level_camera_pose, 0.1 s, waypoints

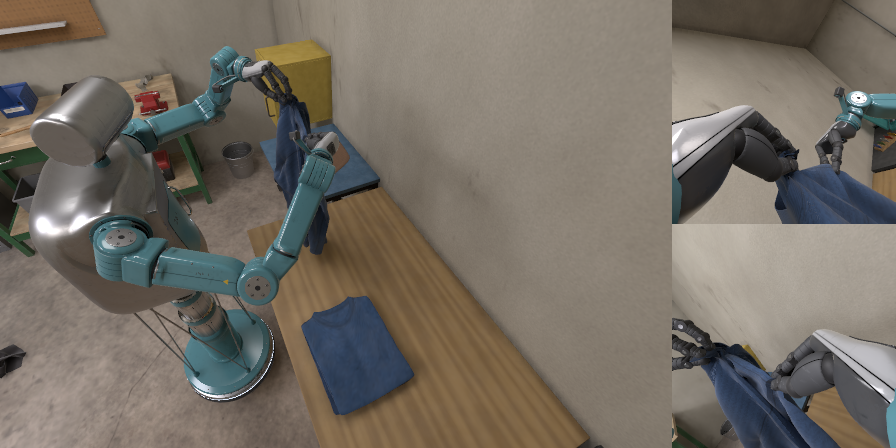R -79 490 758, -56 33 76, 80 -3 60, 0, tips 15 40 125, 22 49 125, 5 47 125. L -150 402 825, 65 64 -41, -54 77 34, 2, tips 14 -33 124, 21 -49 125, 3 -52 127. Base. Camera 1924, -1 75 67, 100 2 0
R480622439444533576580497560000t500500500i500500500m500500500 L463601456565564459446577534002t500500500i500500500m500500500 B500500500

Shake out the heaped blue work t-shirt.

R481616437458549577583486554000t506540477i495473485m501488493 L462601457565564459445577534000t507459479i496528484m503517490
